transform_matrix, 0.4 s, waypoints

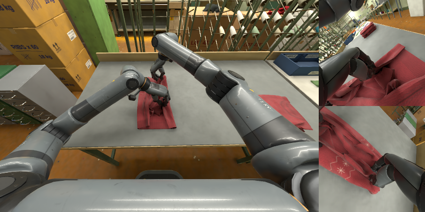R 673 -7 40, 1 -30 -95, -2 95 -30, 0, tips 16 46 120, 24 58 124, 6 58 124, -13 53 121. L 473 -16 37, 0 -17 -98, -4 98 -17, 0, tips 17 -46 121, 24 -57 125, 6 -56 124, -13 -50 121. Base. Head 0 53. Camera 124 0 482, 60 0 -80, 0 -100 0
right matrix: -1.000 -0.017 0.008 0.673 -0.019 0.952 -0.305 -0.007 -0.002 -0.305 -0.952 0.040; gripper: 0.000; thumb: 0.016 0.046 0.120; index: 0.024 0.058 0.124; middle: 0.006 0.058 0.124; ring: -0.013 0.053 0.121
left matrix: -0.999 -0.039 -0.004 0.473 -0.038 0.984 -0.173 -0.016 0.011 -0.173 -0.985 0.037; gripper: 0.000; thumb: 0.017 -0.046 0.121; index: 0.024 -0.057 0.125; middle: 0.006 -0.056 0.124; ring: -0.013 -0.050 0.121
base: 0.000 0.000 0.000
head: -0.001 0.925

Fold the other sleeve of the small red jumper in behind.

right matrix: -1.000 -0.018 0.005 0.673 -0.018 0.950 -0.310 -0.006 0.001 -0.310 -0.951 0.038; thumb: 0.021 0.072 0.105; index: 0.023 0.037 0.115; middle: 0.006 0.047 0.119; ring: -0.013 0.054 0.121
left matrix: -0.999 -0.039 -0.004 0.473 -0.038 0.984 -0.173 -0.016 0.011 -0.172 -0.985 0.036; thumb: 0.022 -0.074 0.104; index: 0.022 -0.033 0.114; middle: 0.006 -0.045 0.119; ring: -0.013 -0.051 0.121
